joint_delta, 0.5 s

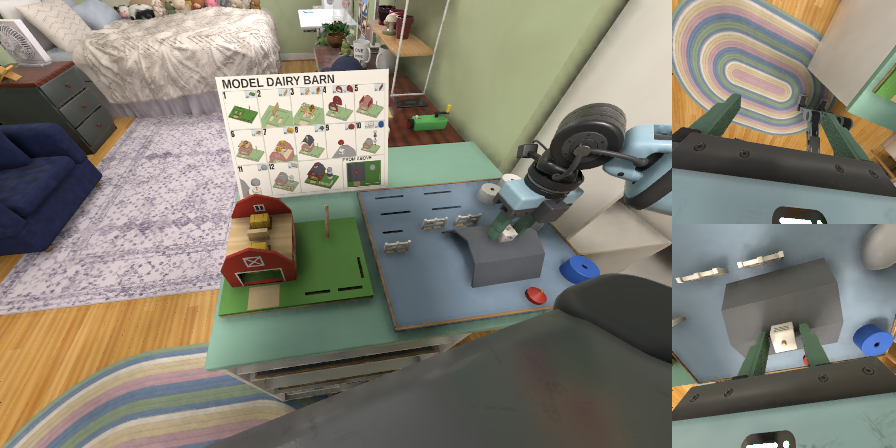R joints 121 89 -94 121 -91 89 41, 380 -446 93, -1 0 -100, -16 -99 0, 42. L joints 149 78 -104 119 103 -100 41, 403 397 205, 0 0 -100, 0 -100 0, 110. Torso joints 381. Base. Head -18 50. Camera 197 -24 479, 61 -20 -77, -31 -95 0

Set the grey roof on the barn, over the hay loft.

R500500500500500499500474 B500500500
